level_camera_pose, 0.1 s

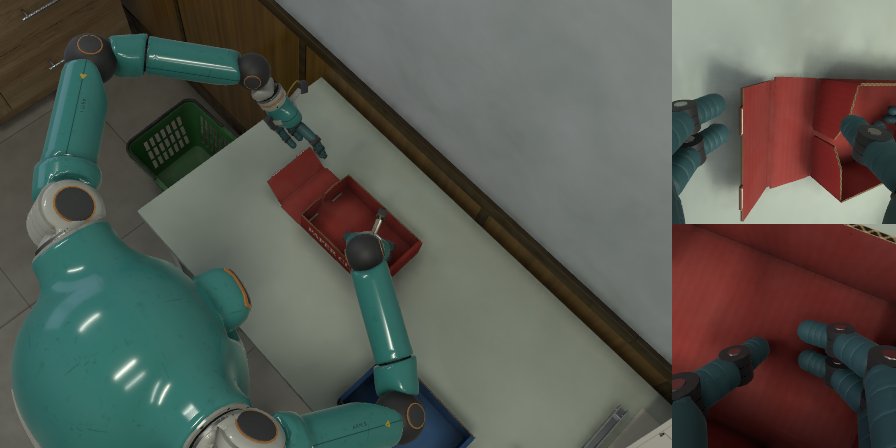R 147 1376 564, 14 88 45, 94 2 -34, 19, tips 0 -19 146, 12 17 147, -12 18 146. L 5 1311 767, 48 85 -20, 61 -49 -62, 79, tips 0 49 145, 12 -48 147, -12 -47 147. Base. Camera 1401, 5 91 40, 100 -5 0
R537844391514588545594502466019t500500500i500500500m500500500 L501828442548585480561451438079t500500500i500500500m500500500 B500500500

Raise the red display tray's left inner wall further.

R537846391513589545594503465023m500506503 L504836440552581472558443442079
